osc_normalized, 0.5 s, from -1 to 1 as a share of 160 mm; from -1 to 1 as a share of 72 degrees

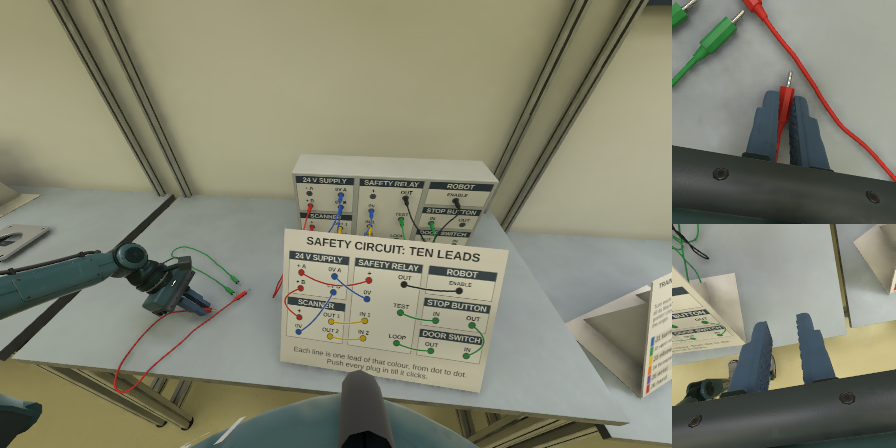R 336 -417 361, 42 0 -91, 1 -100 1, 22. L 425 379 15, 3 -48 -88, -100 -6 0, 11. Base. Head 5 40. Camera 113 7 586, 76 7 -64, 8 -100 0

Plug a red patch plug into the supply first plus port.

[0.000, 0.000, 0.000, 0.000, 0.000, 0.000, 0.59, 0.125, -0.070, 0.345, -0.011, -0.001, 0.045, 1.00, 0.000, 0.000, 0.000, 0.000, 0.000]
